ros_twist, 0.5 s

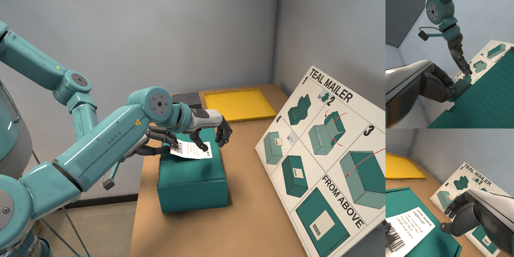R 631 -67 142, 18 21 -96, 96 16 21, 23, tips 15 28 124, 21 66 125, 5 66 125. L 536 -8 114, 91 -2 -41, -41 7 -91, 0, tips 15 -42 123, 21 -53 124, 4 -53 125. Base. Camera 516 -589 512, 11 85 -52, 98 -19 -9

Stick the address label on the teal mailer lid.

right_twist: {linear: {x: 0.006, y: 0.084, z: -0.079}, angular: {x: 0.00, y: 0.00, z: 0.00}}
right_gripper: {position: 0.023}
right_thumb: {thumb_x: 0.000, thumb_y: 0.000, thumb_z: 0.000}
right_index: {index_x: 0.000, index_y: 0.000, index_z: 0.000}
right_middle: {middle_x: 0.000, middle_y: 0.000, middle_z: 0.000}
left_twist: {linear: {x: 0.000, y: 0.000, z: 0.000}, angular: {x: 0.00, y: 0.00, z: 0.00}}
left_gripper: {position: 0.000}
left_thumb: {thumb_x: 0.000, thumb_y: 0.000, thumb_z: 0.000}
left_index: {index_x: 0.000, index_y: 0.000, index_z: 0.000}
left_middle: {middle_x: 0.000, middle_y: 0.000, middle_z: 0.000}
cmd_vel: {linear: {x: 0.000, y: 0.000}, angular: {z: 0.000}}
